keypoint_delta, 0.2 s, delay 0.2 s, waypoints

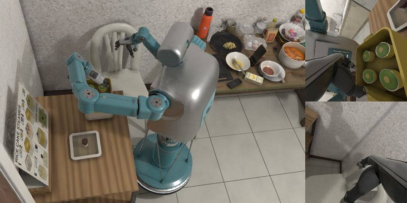R -5 1491 1416, 0 100 0, -88 0 47, 96, tips 15 -12 123, 21 106 124, 4 106 125. L -115 1424 1112, 28 86 42, -84 0 55, 40, tips 15 -9 124, 15 -84 126, 6 -44 75. Base. Camera 1624, 9 81 57, 99 -12 0

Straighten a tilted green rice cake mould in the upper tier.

R500501500 L500506500504500497496500502t500498500i500502500m500500499 B500500500
